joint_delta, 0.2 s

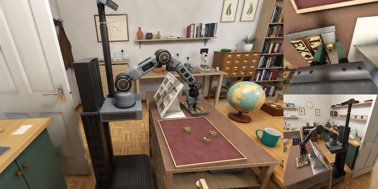R joints -5 54 83 0 43 88, 588 46 48, 1 0 -100, -99 -12 -1, 32. Torso joints 578. Base. Camera 152 -907 574, 3 93 -38, 100 -5 -3

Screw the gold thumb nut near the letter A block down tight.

R499504493499504502500 B500500500
